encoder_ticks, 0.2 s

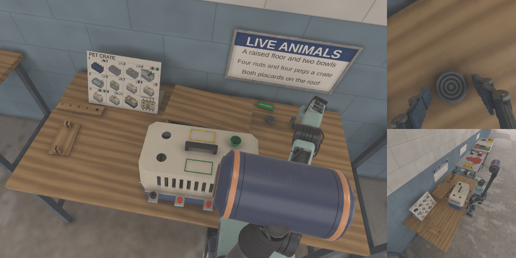R joints 13 76 -14 41 19 48 -11, 756 -236 36, 27 -7 -96, -25 -97 0, 74. Torso joints 315. Base. Camera -223 267 1192, 58 6 -81, 18 -98 5
2200,2910,1883,2517,2264,2598,1922,74,315,0,0,2048

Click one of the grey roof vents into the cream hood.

2200,2910,1883,2516,2264,2598,1922,42,315,0,0,2048
